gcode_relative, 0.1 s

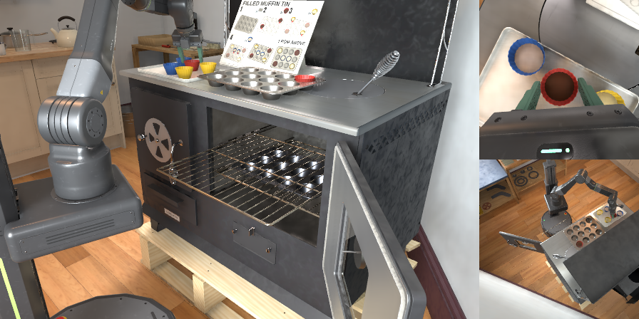R 588 487 1048, 27 31 -91, 75 -66 0, 66. Base. Camera -34 -954 1294, 46 79 -40, 86 -51 0

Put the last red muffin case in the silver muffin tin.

G91 G1 X-0.8 Y-0.2 Z2.8 A0.0 B0.0 C0.0 S58.8
